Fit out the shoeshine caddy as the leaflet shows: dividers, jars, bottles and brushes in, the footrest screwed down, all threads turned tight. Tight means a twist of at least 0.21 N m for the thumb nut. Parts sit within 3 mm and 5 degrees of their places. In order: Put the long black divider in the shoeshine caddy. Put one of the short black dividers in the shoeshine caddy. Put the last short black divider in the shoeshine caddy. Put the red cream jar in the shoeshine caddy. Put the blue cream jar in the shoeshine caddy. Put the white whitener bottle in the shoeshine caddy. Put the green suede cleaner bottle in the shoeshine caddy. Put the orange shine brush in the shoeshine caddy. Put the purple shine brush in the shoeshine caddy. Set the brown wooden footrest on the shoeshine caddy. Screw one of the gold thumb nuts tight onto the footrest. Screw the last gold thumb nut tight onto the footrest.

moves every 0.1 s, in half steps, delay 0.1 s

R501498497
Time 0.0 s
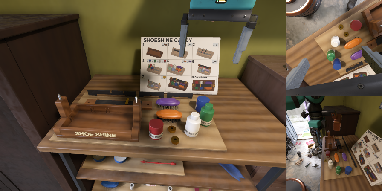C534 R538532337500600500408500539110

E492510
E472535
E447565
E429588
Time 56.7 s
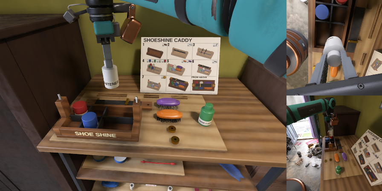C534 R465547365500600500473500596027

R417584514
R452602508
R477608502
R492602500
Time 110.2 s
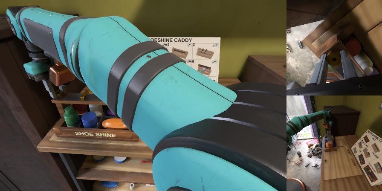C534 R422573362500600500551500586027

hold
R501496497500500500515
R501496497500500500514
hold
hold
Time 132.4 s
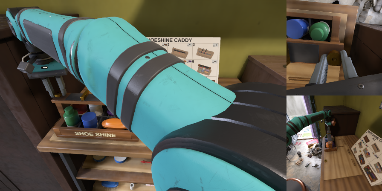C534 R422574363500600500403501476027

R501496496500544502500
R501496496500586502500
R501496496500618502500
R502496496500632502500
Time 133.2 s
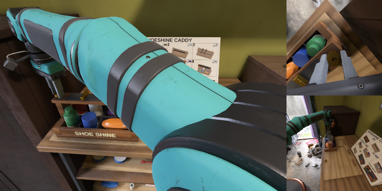C534 R422574362500600500424500565027

R501496496502638501500
R502496496502638501500
R501496496500638500500
R500496498500632500500
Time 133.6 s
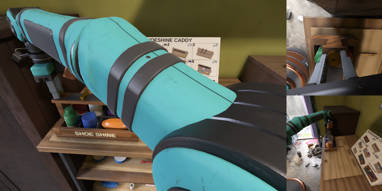C534 R422574362500600500502500600027

R502496498500594500500
R501496497500552500500
hold
hold
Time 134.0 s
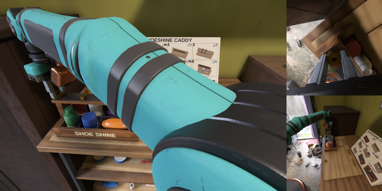C534 R422574362500600500550500587027

hold
hold
R501496497500500500514
hold
hold
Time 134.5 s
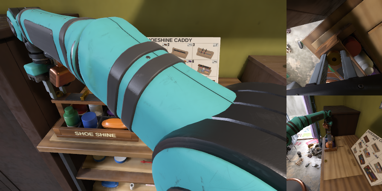C534 R422574362500600500551500586041

hold
R501498497500476500500
R501496497500432500500
R501496497501390502500
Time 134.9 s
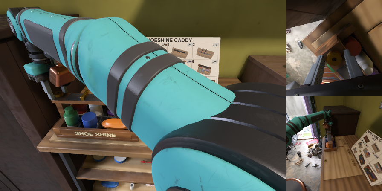C534 R422574362500600500546500589041

R501496497501364502500
R501496498502356500500
R502498498502354500500
R501498496502352500500
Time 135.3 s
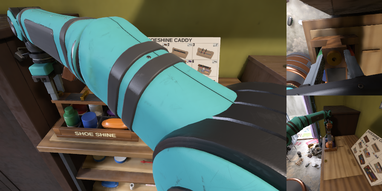C534 R422574362500600500484500599041

R501498496500352500500
R502496497500352500500
R501496499500352500500
R502496499500358500500
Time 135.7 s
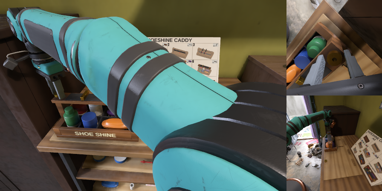C534 R422574362500600500411500545041

R501496497500382500500
R501496496502412500460
R500496496502448500500
hold
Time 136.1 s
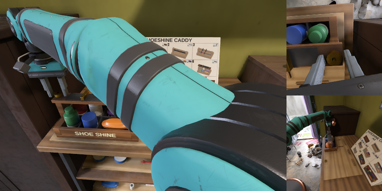C534 R422574362500600500401500487035

hold
R500496498500506502500
R500496498500544502500
R500496498500586500500
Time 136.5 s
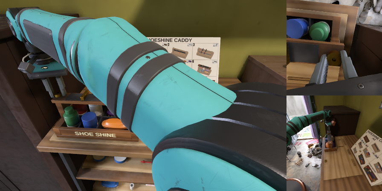C534 R422574362500600500402500478027

R500496498500618502500
R502496498500632502500
R502496498500636502500
R501496497501638502500
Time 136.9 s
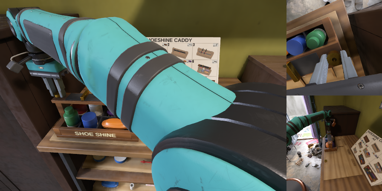C534 R422574362500600500409500541027

R501496497501638502500
R500496497501638502500
R502496497502638501500
R502496496500638500500
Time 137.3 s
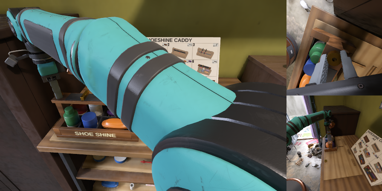C534 R422574362500600500464500593027

R501496496500640500500
R502496498500632500500
R502496498500596500500
hold
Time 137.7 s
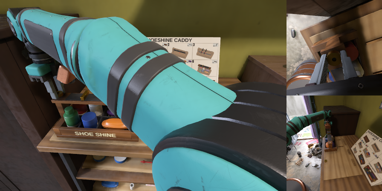C534 R422574362500600500538500592027

hold
hold
hold
hold
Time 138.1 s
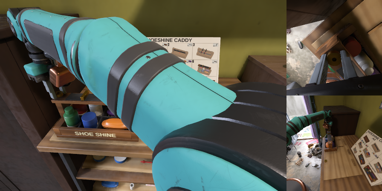C534 R422574362500600500551500586027

R501496497500500500515
R502496496500500500514
hold
R501498497
R501498497500476500500
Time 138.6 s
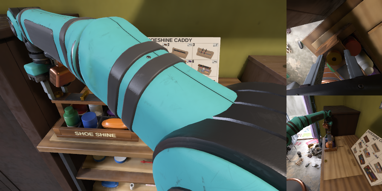C534 R422574362500600500551500586041

R501498497500432500500
R501496497500390500500
R501496497502364499500
R501496498502356500500
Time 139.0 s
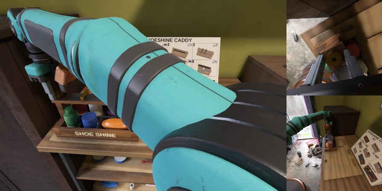C534 R422574362500600499515501599041

R502496498502352500500
R500496498500352500500
R501498498500352500500
R499498497500352500500
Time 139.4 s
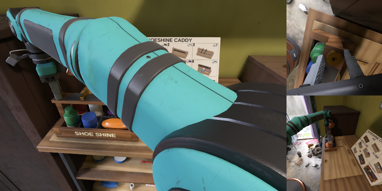C534 R422574363500600500437500577041

R501496496500352500500
R502496496500358500500
R501496497500382500500
R502498498500412502460
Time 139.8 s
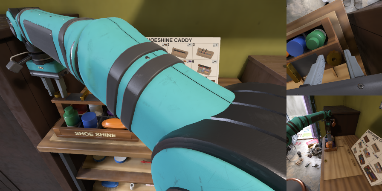C534 R422574362501600500400501506041

R502496498500448502500
hold
hold
R501496496500506500500
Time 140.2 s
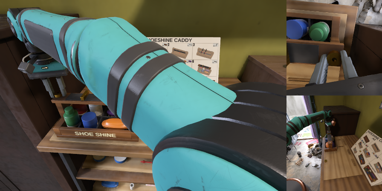C534 R422574362500600500403500476027

R501496496500544500500
R501496496500586500500
R501496496500618500500
R502496498500632500500
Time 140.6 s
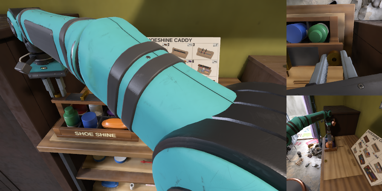C534 R422574362500600500400500504027

R502496498500636500500
R501496497500638500500
R501496497500638500500
R500496497500638500500
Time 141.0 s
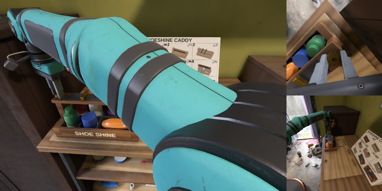C534 R422574362500600500424500565027

R501496498500638500500
R502496496500638500500
R501496498500640500500
R502496498500632500500
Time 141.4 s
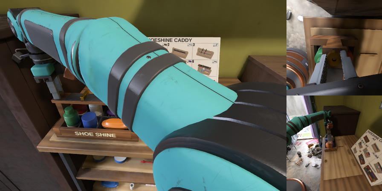C534 R422574362500600500502500600027

R502496498500596500500
R501496497
hold
R501496497500506500500
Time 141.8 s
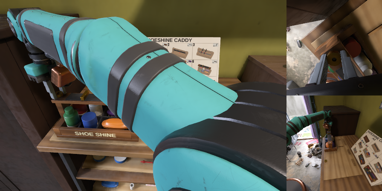C534 R422574362500600500549500587027

hold
hold
hold
R501496497500500500515
R501496497500500500514
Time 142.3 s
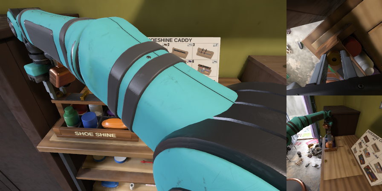C534 R422574362500600500552500586027

hold
hold
R501496497500476500500
R501496497500430500500
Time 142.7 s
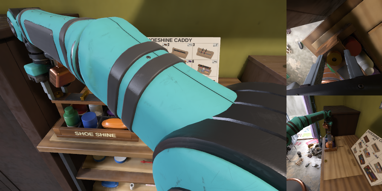C534 R422574362500600500552500586041

R501496497500388500500
R503498497500364500500
R501498498502356500500
R502496498502354500500
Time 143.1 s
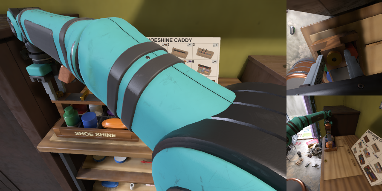C534 R422574362500600500504500600041

R500496498502352500500
R501496496500352500500
R502496497500352500500
R501496496500352500500
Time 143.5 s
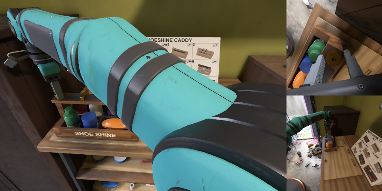C534 R422574362500600500422500563041

R501496497500358500500
R501496497500382500500
R502498498500412500460
R502498498500448500500
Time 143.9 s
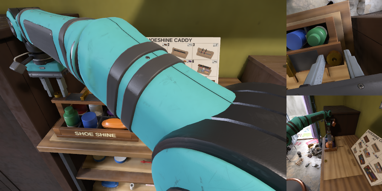C534 R422574362500600500400500492039

hold
hold
R500496498502506500500
R500496498502540500500
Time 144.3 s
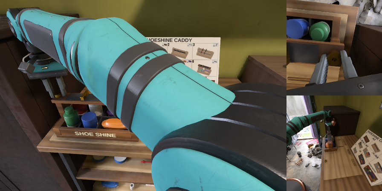C534 R422574362501600500403500476027

R500496498502578500500
R500496498502606500500
R500496498502618500500
R502496498502622502500
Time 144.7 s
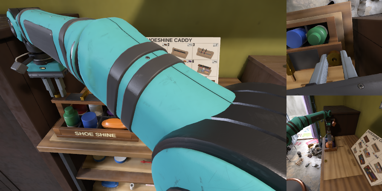C534 R422574362500600500400500510027

R501496498502624501500
R501496497501624502500
R500496497500624500500
R501496499500616500500
